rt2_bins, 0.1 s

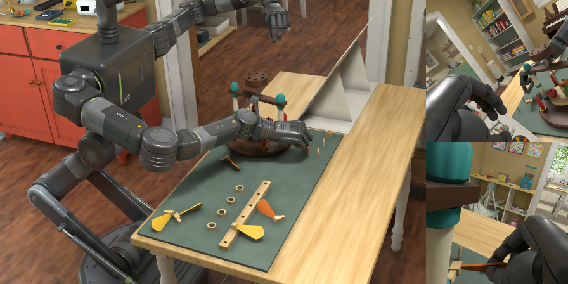R 624 135 65, 31 52 -79, 90 11 43, 0, tips 14 40 124, 17 51 125, 6 43 69, -10 40 62, -21 40 56. L 399 468 260, 25 -46 -85, -55 66 -51, 21, tips 15 -29 125, 24 -64 125, 6 -65 125, -10 -40 66, -21 -39 60. Base. Camera 1084 -1247 955, -42 74 -52, 89 45 -8

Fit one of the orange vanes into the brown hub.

0 128 128 128 128 128 128 254 128 128 128 128 128 127 128 128 126 128 128 127 128 128 128 128 128 128 128 128 128 200 128 128 128 128 128 128 128 128 128 128 128 128 128 128 128 128 128 128
